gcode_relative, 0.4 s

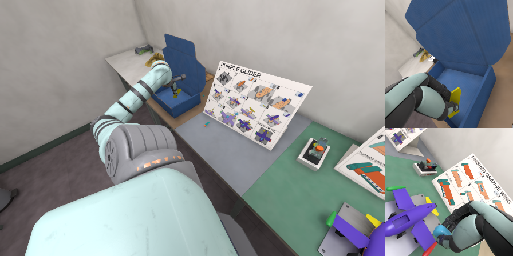R 473 -182 962, 0 0 -100, 87 50 0, 13, tips 13 26 104, 18 51 105, 3 52 105. L 223 709 964, 18 -3 -98, -17 -98 -1, 0, tips 13 -33 103, 18 -43 105, 4 -43 104. Base. Head 66 46. Camera 79 79 1385, 21 64 -74, 91 -41 -10

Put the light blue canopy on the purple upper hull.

T1 G91 G1 X0.1 Y-0.5 Z-0.2 A0.0 B0.0 C0.0 S0.1
T1 M100 (thumb) 1.1 -0.9 0.3
T1 M100 (index) 0.1 -1.6 -1.4
T2 G91 G1 X0.1 Y-0.5 Z0.3
M100 (base) 12.2 -58.5 0.4
